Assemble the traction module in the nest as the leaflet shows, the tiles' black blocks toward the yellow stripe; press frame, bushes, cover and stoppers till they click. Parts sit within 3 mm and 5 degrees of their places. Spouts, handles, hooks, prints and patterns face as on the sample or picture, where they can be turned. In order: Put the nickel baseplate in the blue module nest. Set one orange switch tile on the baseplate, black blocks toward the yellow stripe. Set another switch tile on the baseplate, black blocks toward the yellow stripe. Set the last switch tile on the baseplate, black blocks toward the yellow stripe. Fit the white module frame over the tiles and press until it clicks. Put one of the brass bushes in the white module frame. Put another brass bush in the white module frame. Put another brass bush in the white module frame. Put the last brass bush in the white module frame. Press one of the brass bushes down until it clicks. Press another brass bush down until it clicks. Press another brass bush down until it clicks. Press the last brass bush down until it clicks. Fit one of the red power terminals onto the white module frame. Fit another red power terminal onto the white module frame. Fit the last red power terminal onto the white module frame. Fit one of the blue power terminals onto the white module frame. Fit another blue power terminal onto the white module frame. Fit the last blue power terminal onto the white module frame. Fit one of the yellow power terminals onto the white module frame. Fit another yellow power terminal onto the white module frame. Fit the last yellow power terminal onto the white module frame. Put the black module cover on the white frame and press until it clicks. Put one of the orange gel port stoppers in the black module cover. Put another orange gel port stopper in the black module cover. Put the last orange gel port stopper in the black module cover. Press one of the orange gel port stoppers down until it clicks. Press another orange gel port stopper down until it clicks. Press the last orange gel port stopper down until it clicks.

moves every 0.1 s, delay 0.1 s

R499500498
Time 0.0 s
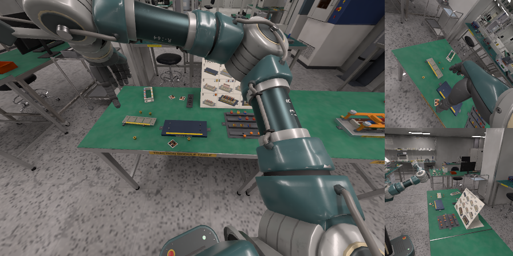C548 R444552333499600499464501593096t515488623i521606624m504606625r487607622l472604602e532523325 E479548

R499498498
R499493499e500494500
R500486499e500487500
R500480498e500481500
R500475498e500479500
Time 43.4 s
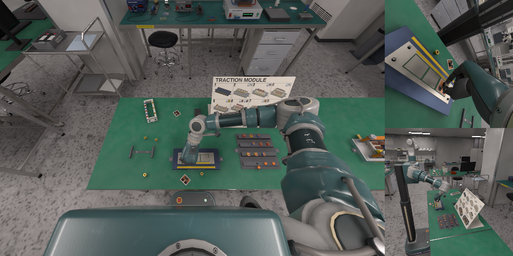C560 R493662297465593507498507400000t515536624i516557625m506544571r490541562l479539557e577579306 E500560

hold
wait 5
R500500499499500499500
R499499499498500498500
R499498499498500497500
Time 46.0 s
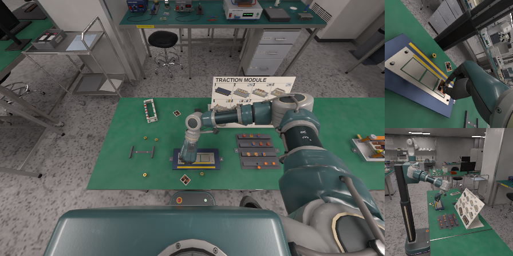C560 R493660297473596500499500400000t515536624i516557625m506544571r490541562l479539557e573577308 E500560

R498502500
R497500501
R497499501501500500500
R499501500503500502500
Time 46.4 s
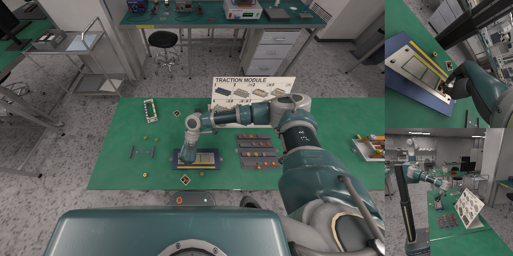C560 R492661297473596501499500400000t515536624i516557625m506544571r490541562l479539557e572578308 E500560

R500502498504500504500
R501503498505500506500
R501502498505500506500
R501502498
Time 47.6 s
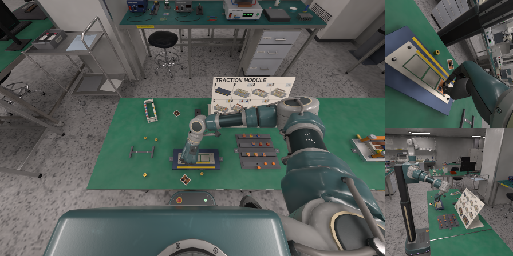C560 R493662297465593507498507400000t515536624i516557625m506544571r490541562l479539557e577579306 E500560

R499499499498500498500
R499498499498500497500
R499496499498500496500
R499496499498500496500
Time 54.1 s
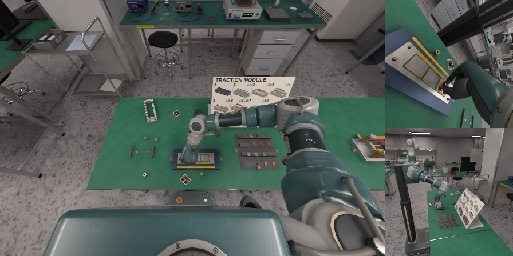C560 R493661297465593507499507400000t515536624i516557625m506544571r490541562l479539557e577579306 E500560

hold
hold
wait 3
R499500500499500499500
R499499500499500498500
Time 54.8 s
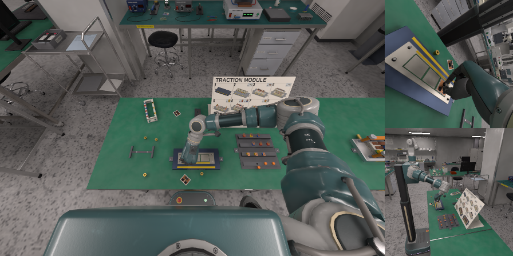C560 R493661297465594506499506400000t515536624i516557625m506544571r490541562l479539557e577579306 E500560

R499498499498500497500
R499496499498500496500
R499495499497500496500
R499496499497500497500
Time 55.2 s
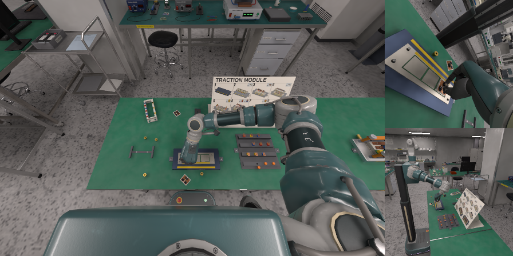C560 R493660297469595504499504400000t514536624i516557625m506544571r490541562l479539557e575578307 E500560

R499497499498500497500
R499497499498500497500t501504500i500497500
Re496496503
R499499499
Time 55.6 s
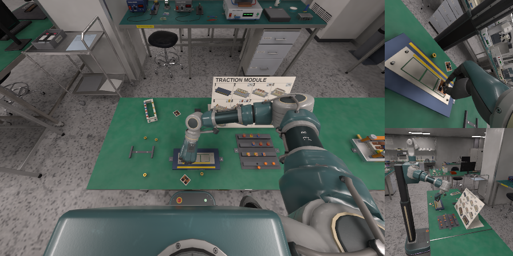C560 R493659297473596500499500400000t515537625i516558626m506543571r490541562l479539557e573577308 E500560

hold
hold
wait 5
R499500500499501499500
R499500500498501499500
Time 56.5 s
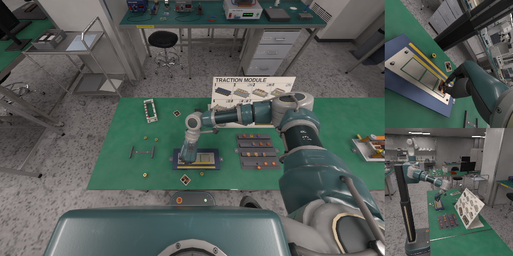C560 R493659297473596500499500400000t515537625i516558626m506543571r490541562l479539557e573577308 E500560

R499500500498501499500
R500501499498501499500
R500503499498501499500
R499504499498501499500
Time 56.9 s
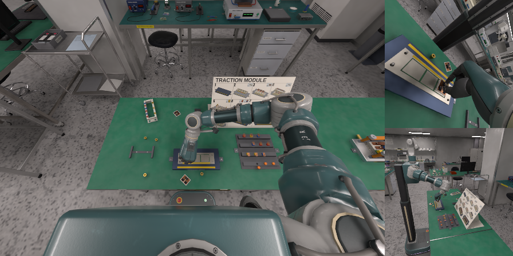C560 R493660297475597498497497400000t515537625i516558626m506543571r490541562l479539557e573577308 E500560

R498503500
R497501501
R497500501
hold
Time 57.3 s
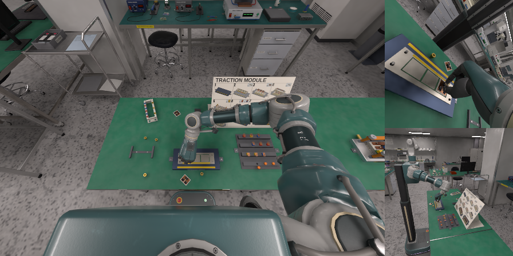C560 R493661297475597496497495400000t515537625i516558626m506543571r490541562l479539557e572579308 E500560

R499500500502500502500
R500501499504500505500
R501502498505500506500
R501503497505500506500
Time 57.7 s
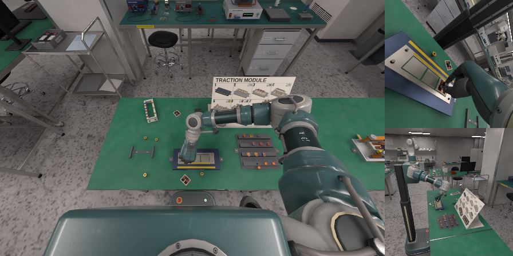C560 R493661297471596500497499400000t515537625i516558626m506543571r490541562l479539557e573579308 E500560

R500502497
hold
R500500499
hold
hold
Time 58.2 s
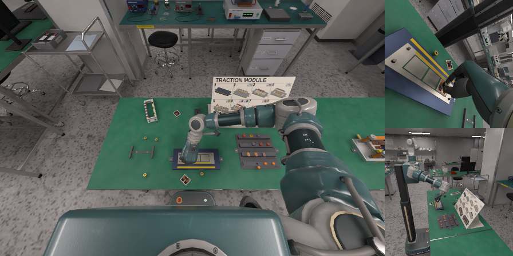C560 R493662297467594503497502400000t515537625i516558626m506543571r490541562l479539557e576579306 E500560

hold
hold
R499500499501500500500
hold
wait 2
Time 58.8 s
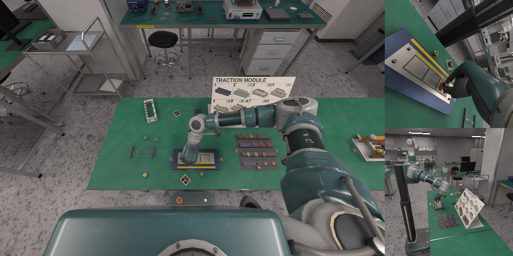C560 R493662297467594504497503400000t515537625i516558626m506543571r490541562l479539557e576579306 E500560

Rt501502499i500498499
Rt500501500i500499500
Rt500499500i500501500
Rt500498500i500502500
Rt500498500i500503500
Rt500497500i499503500
Rt500493500i499507500m500500501r500500501l500500501
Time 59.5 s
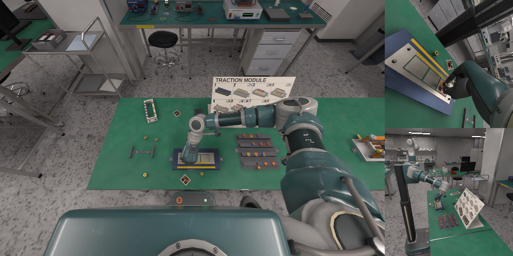C560 R493662297467594504497503400003t514534625i515561626m506543571r490541562l479539557e576579306 E500560

Ri499506499m500500502r500500502l500500502
Ri500504499m500500502
Rm500500502r500500502
Rl500500501
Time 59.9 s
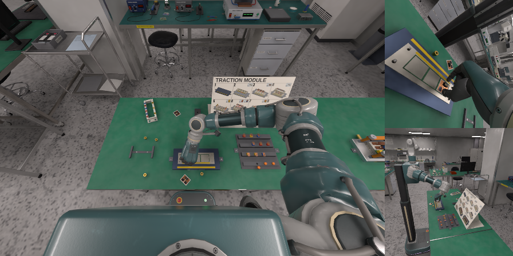C560 R493662297467594504497503400012t514528625i515566625m507543573r490541565l479539559e576579306 E500560

R499500499m500500501r500499501
hold
Ri500499500
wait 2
R499494499t501500499
R499488499
R499485499
R499486499
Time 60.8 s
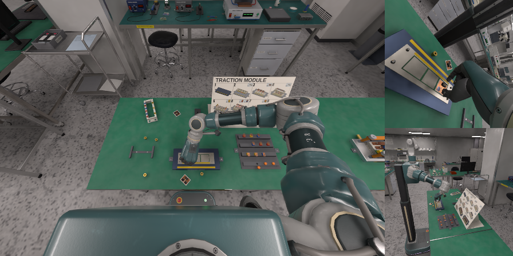C560 R493660297467594503497503400011t515528624i515566625m507543574r490540566l478539559e577578306 E500560

R499491499e501493502
hold
hold
hold
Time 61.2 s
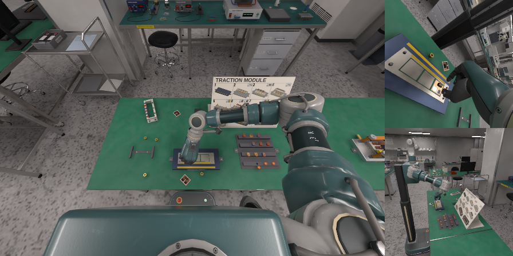C560 R493656297467594504497503400012t515528624i515566625m507543574r490540566l478539559e577576307 E500560

hold
B503507500
R499499499 B508519500
B515533500
B521545500
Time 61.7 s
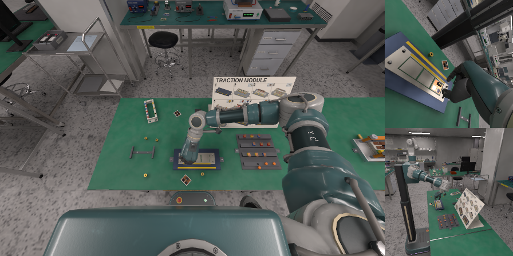C560 R492656297467594504497503400012t515528624i515566625m507543574r490540566l478539559e575576308 E500560

B525554500
B527559500
R501500499 B527558500
B525554499
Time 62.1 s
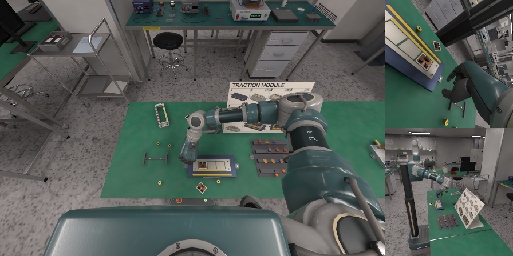C560 R492656297467594503497503400012t515528624i515566625m507543574r490540566l478539559e577576307 E500560

B522547499
B517538499
B511525500
B505511500
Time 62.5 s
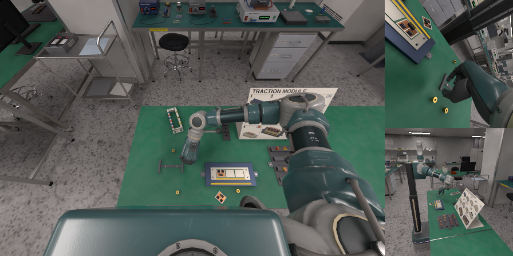C560 R494656297467594503497503400012t515528624i515566625m507543574r490540566l478539559e579575306 E500560

hold
hold
hold
hold
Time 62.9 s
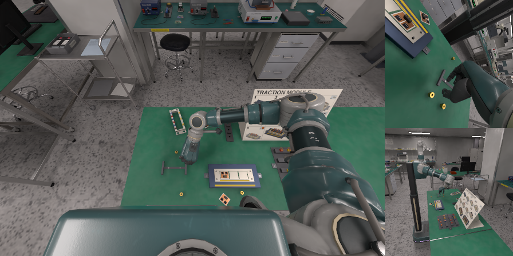C560 R493656297467594504497503400012t515528624i515566625m507543574r490540566l478539559e578575307 E500560

hold
hold
hold
hold
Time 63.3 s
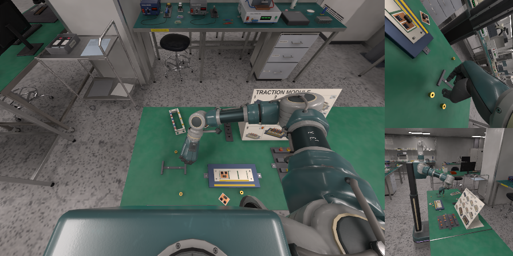C560 R493656297467594503497503400012t515528624i515566625m507543574r490540566l478539559e578576307 E500560

R502499505500503499500
R505499513499506498500
R510499524498510496500
R514499531497514495500
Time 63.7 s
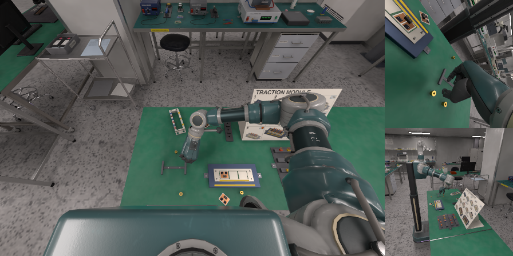C560 R494656300468595504493502400012t515528624i515566625m507543574r490540566l478539560e579575306 E500560

R517499537497517494500e506493499
R518498540497518494500
R518498541496518494500
R518498540496518494500
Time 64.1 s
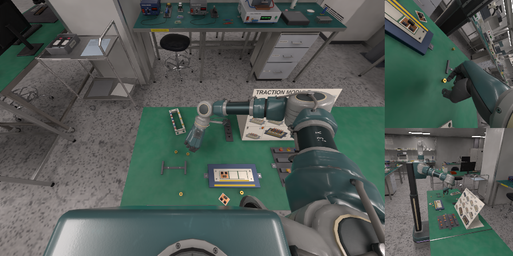C560 R502655317478597506468499405012t515528624i515566625m507543574r490540566l478539560e581573305 E500560

R518498540495517494500
R518498541495517494500e494498504
R518498541495517495500e492498505
R518498541495517496500e491499505
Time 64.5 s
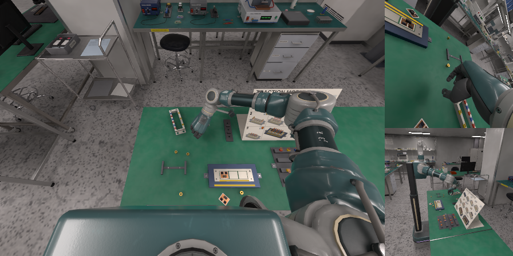C560 R509655331486599503449495414012t515528624i515566625m507543574r490540566l478539560e580573306 E500560

R518499539495517496500e488503506
R517501537495516496500e484505506
R515506533495514497500e479509507
R512511528496512498500
